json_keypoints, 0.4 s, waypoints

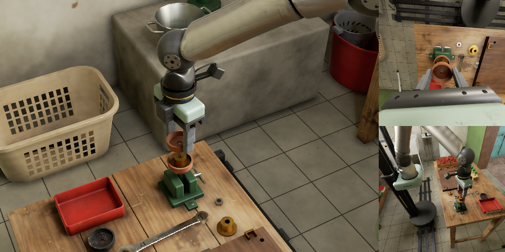R 422 -388 164, 0 0 -100, -16 99 0, 51. Camera 794 378 973, -34 -66 -67, -89 46 0
{"arm": {"points": [421.9, -387.7, 284.5, 427.5, -423.2, 164.6, 416.5, -353.1, 164.3]}}

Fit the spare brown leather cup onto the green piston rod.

{"arm": {"points": [422.0, -387.7, 258.1, 427.4, -422.2, 138.2, 416.7, -354.2, 138.0]}}
